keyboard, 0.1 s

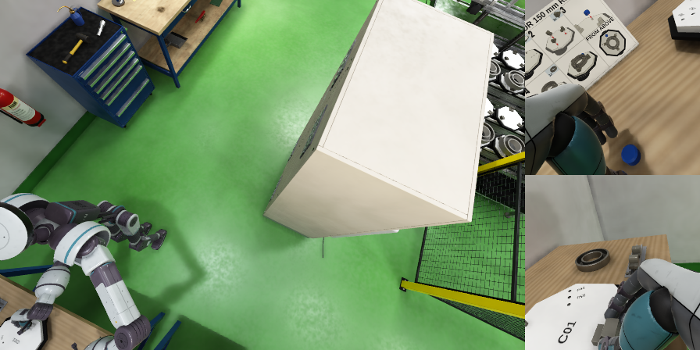R -1267 1678 -452, -29 72 -63, -91 0 42, 24, tips 23 33 153, 30 78 154, 6 78 154. L -895 1717 -661, -2 100 -3, 64 3 76, 50, tips 22 -22 153, 30 -93 154, 6 -93 154. Base. Camera 1769, 10 95 31, 99 -11 0

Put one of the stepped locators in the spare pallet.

R> x13 thumb 0 -7 1 index 0 5 1 middle 0 3 1 L> x1
